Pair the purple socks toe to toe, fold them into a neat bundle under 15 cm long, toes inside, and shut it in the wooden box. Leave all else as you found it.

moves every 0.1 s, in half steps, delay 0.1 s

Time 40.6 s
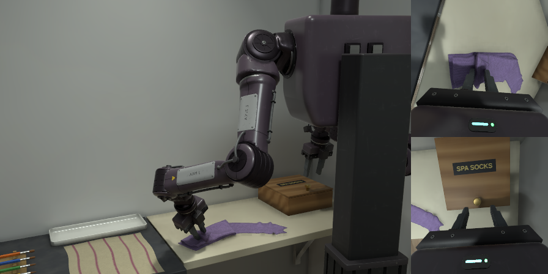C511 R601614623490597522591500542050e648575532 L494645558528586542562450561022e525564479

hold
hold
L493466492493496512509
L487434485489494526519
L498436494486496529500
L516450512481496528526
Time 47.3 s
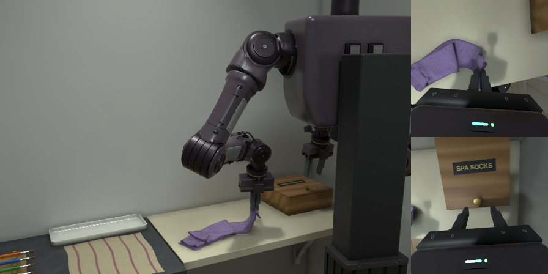C511 R601614623490597522591500542050e647575532 L536626574497597523599499517004e496558488

L428470473514468490500e450424444
L429490473513470488500
L432506474510470485500
L434522475509472481500
L437534477508474477500
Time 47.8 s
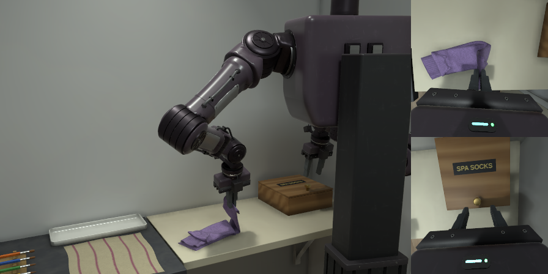C511 R601614623490597522591500542050e647575532 L516625567503594533588482543004e486539473

L439542478507476475500
L443544477507478473500
L448546478505482474500
L453548481503484474500
L456548484502486472500
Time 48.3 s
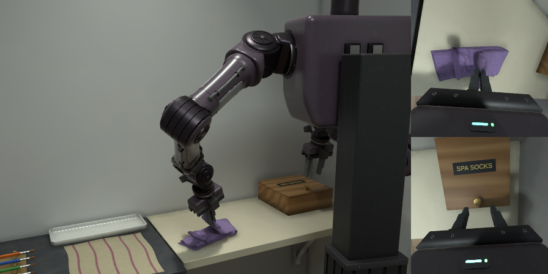C511 R601614623490597522591500542050e647575532 L500638561520590539571459558004e489537469

L460544485503488474518
L476524490502492485500
L494506493
hold
hold
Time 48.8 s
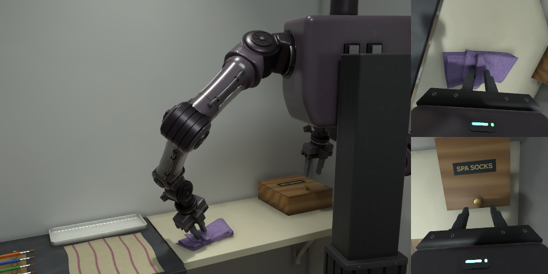C511 R601614623490597522591500542050e647575532 L494644559528586542562450561022e488539472

hold
L502500499
hold
hold
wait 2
L493466490495496512509
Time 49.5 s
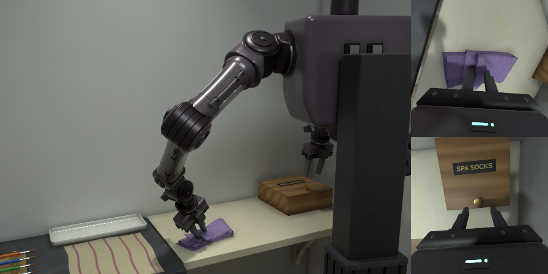C511 R601614623490597522591500542050e647575532 L494645559528586542562450561022e488540472

L487436485491494526519
L501436496486496529500
L518450511483498528530e483486507
L531464528481498528500
L542474538479500527524
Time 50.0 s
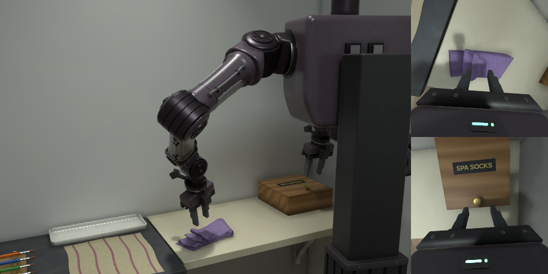C511 R601614623490597522591500542050e647575532 L496630561504595530569476569052e486534470

L548480542478500525500e495572574
L550486544478498523500e539612582
L555496546480500518500e573626593
L556508550481502512500e597622603
L549524546481500508500e633606590
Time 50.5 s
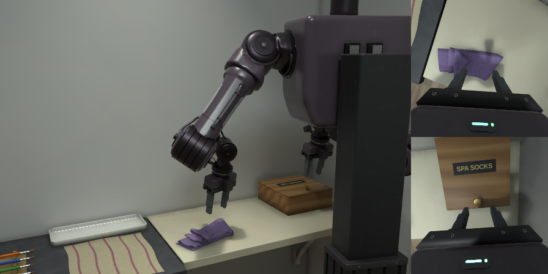C511 R601614623490597522591500542050e648575532 L510629574485598511571503571061e498561493

L539544532480500504503e630576566
L529550514480500502500e582540547
L514530504488500501500
L504508499
hold
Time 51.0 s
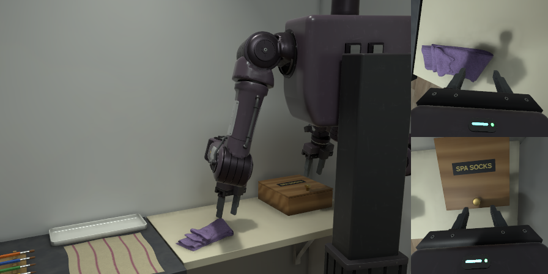C511 R601614623490597522591500542050e648575532 L515637579482598498570514570064e516572504

hold
hold
hold
L506524500494502495500e492500507
L509546504491504492500e483498513
